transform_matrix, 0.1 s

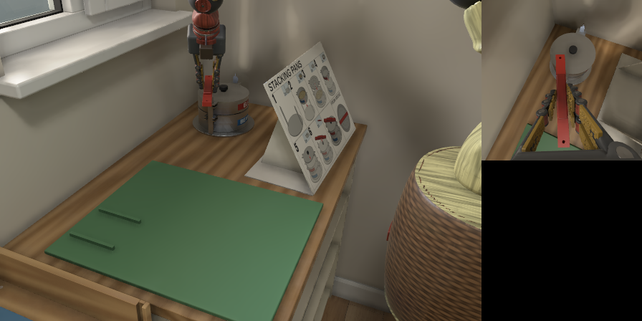R 761 -75 198, 24 -37 -90, -85 -53 -1, 23. Base. Camera 119 877 626, 42 -75 -51, -87 -50 2
matrix: 0.472 -0.849 0.237 0.761 -0.765 -0.528 -0.370 -0.075 0.439 -0.007 -0.898 0.198; gripper: 0.023
base: 0.000 0.000 0.000

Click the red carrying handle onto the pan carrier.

matrix: 0.364 -0.911 0.194 0.775 -0.819 -0.412 -0.400 -0.127 0.444 -0.013 -0.896 0.204; gripper: 0.000
